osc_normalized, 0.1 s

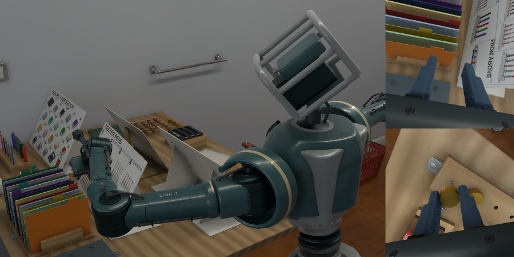R 268 -439 76, 0 0 -100, -50 87 0, 25. L 651 243 291, 68 -23 -70, -31 -95 1, 35. Base. Camera -472 1038 994, 60 -70 -38, -76 -65 -1

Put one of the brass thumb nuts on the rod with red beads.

[0.039, -0.023, 0.101, 0.004, 0.001, 0.113, 0.99, 0.000, 0.000, 0.000, 0.000, 0.000, 0.000, 0.37, 0.000, 0.000, 0.000]
